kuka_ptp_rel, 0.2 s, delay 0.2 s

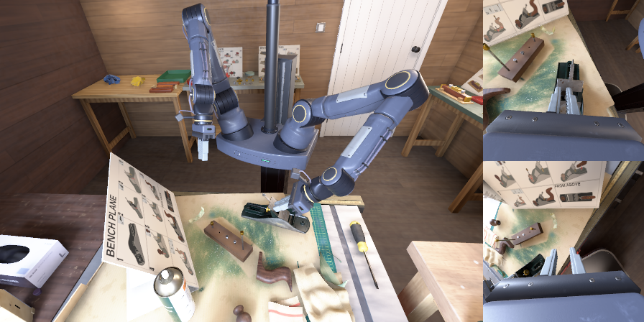R joints -49 14 -29 129 -35 24 80, 399 -108 191, 41 11 -90, -46 -83 -31, 24. L joints 57 44 43 108 -4 42 77, 428 203 86, 8 -71 -70, -99 -11 -1, 9. Torso joints 585. Base. Camera 939 345 670, -71 -38 -59, -44 90 -5

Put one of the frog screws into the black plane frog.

L: GRIP(6.9)
